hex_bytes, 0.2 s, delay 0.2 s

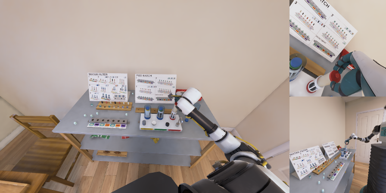R 240 497 514, 4 99 14, 6 -14 99, 26, tips 15 26 124, 24 67 125, 6 67 126, -10 43 56, -22 42 51. Base. Head -22 40. Camera 723, 0 64 76, 100 0 0

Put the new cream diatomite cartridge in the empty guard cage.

8028358298887FB800E0B800800800800800800800800800800800800800800800800800800800800
